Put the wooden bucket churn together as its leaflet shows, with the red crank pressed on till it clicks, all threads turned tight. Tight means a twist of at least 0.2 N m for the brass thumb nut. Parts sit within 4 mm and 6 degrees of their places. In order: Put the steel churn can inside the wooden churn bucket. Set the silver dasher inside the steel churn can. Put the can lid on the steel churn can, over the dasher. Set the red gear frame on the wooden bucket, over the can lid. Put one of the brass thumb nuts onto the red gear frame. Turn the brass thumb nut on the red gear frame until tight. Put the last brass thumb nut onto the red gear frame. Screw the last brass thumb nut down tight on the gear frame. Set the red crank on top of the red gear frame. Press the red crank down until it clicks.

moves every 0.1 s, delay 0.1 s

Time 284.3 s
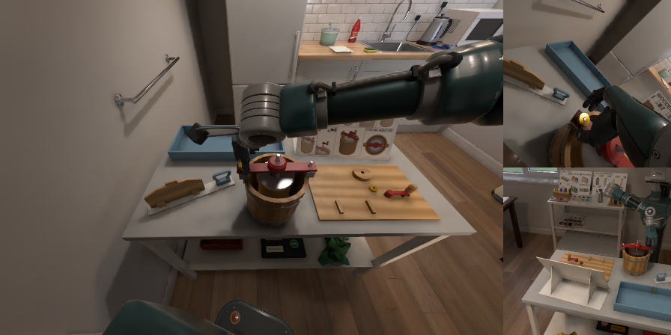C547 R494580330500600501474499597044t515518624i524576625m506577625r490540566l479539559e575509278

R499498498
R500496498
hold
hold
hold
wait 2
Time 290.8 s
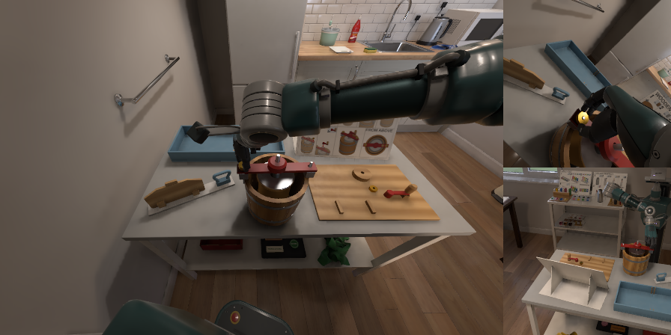C547 R494579330500600500475500597022t515528625i524565626m506564626r490540566l479539560e576509278

Rt501514496i499491497m500494497r500500499l500500499
Rt503528489i498483495m499487494r500500497l500500497
Rt505538482i497478492m499482491l501500497
Rr500500497
Rt505529486m500483492r500500497l501501498
Rt504527488i497486495m500485493l501500498
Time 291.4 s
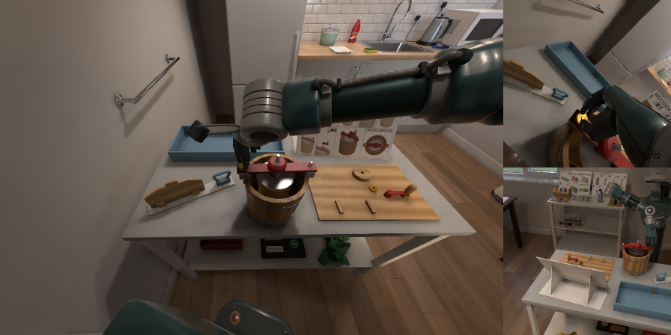C547 R494578330500600501475499597008t515536622i524559624m506561625r490540562l479539556e576509278

Rt503522490i497488496m499487494r500500497l500500498
R499503499499501500500t502517493i497491497m499490495r500500497l500500498
R499503499499507500500t502511496i498494498m499493497l500500498
R499503499499514499500t502507498i499496499m500495498r500501497l500501498e486491501
R499503499500517499500t502504499i499498499m500496498l500501498
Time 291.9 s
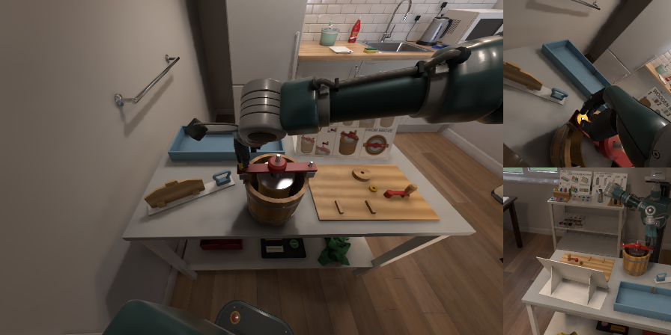C547 R494578330499600500484500599008t513536623i524558624m506561625r491540558l479540553e574507278

R500503498500517499500t503502500i499499500m500497499
R500503498500511499500t504502500i499500500m500498499r499501499l500501499
Rt504504499i499499500m500496499r499502499
Rt505505498i499498499m500496498
hold
R499500499500500500500
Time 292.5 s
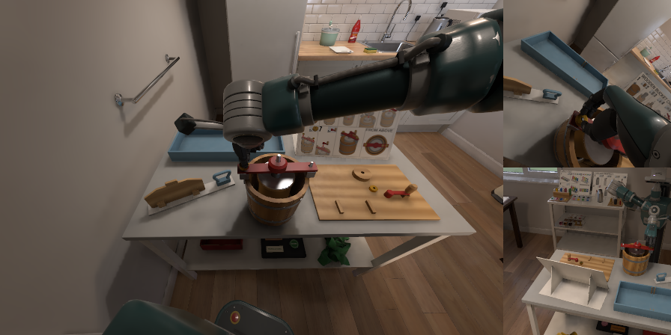C547 R494578330500600501500499600009t511535623i523558624m506561625r490542556l478541551e569504278

hold
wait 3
Rt504502500i500502501m500500499r500500501l500500501
Rt504492501i500511501m500508500r500499504l501499504
Rt504483502i501518502m500515501r500498508l501498507
Rt503481501i501519501m500515501r500499505l500499504
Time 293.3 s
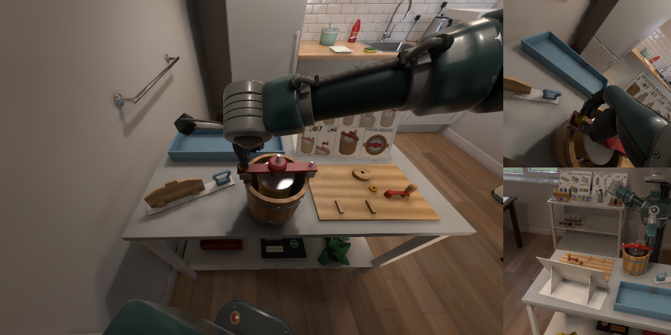C547 R494578330500600501500499600017t514532623i523563625m506565624r490542559l479541554e569504278

Rt501486501
Rt500495500i500504499r500500502l500500502
Ri500501500l501499503
hold
Rr500500502
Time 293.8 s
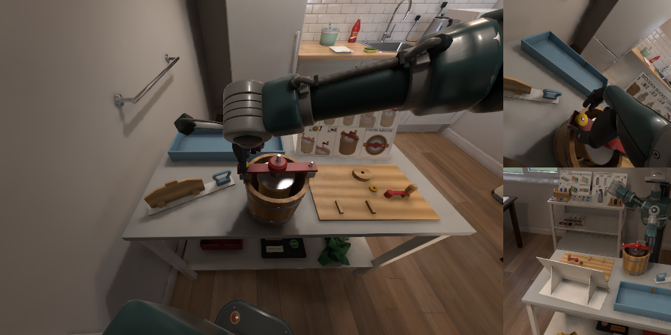C547 R494578330500600501500499600046t515516624i524578625m506577625r490541565l479539559e569504278

hold
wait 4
R499502499499493500500t500503500i500499500m500499500
R499505499499486500500t500507500i499496500m500497500r500500499l500500499
R500505499500483500500t500502500i500499500m500499500r500499500l500500499
R500503499500484500500t500499500l500501500
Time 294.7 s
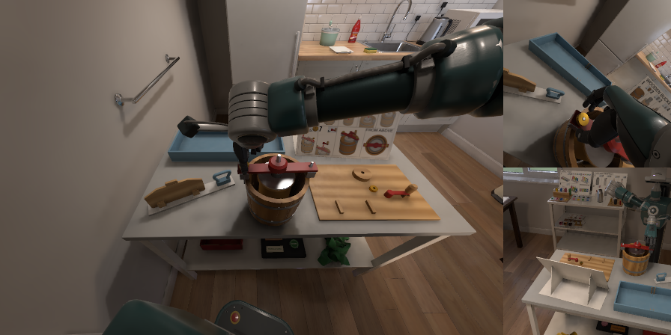C547 R494579330500600500487500599041t515520624i524576625m506575625r490541565l479539559e574508278

R499501499500490500500i500501500r500500501l500500501
hold
hold
R499500499500500500500
hold
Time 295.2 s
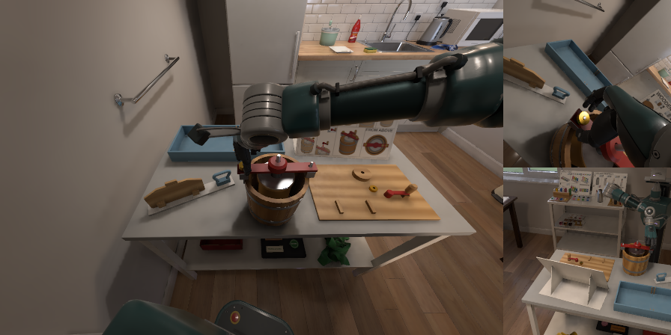C547 R494580330500600500475500597043t515518624i524576625m506576625r490540566l478539560e576509278

hold
hold
R498498500
R498496500
hold
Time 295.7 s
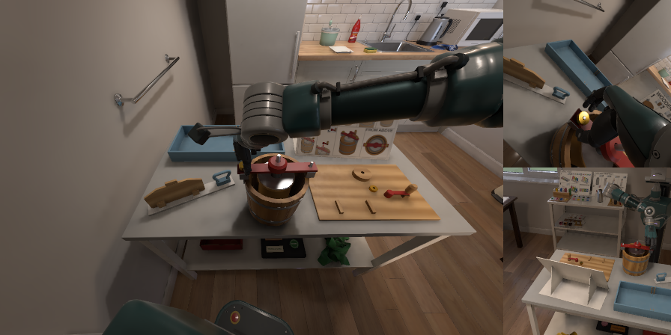C547 R494579330500600500475500597043t515518624i524576625m506576625r490540566l478539560e576509278

hold
hold
hold
R499499499
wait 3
Rt500506500i500494500m500495500
Rt500511500i500489500m500489500
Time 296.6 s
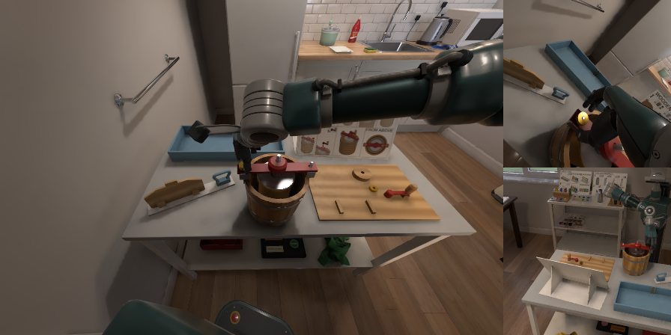C547 R494579330500600500475500597043t515518624i524576625m506576625r490540566l478539560e577509278

Rt500512500i500488500m500489500
Rt500511500i500489500m500489500
Rt501508498i500495499m500496499r500500499l501500499
Rt502522492i498490496m500492496r500500497l501500497
Rt504535483i497483493m499486492
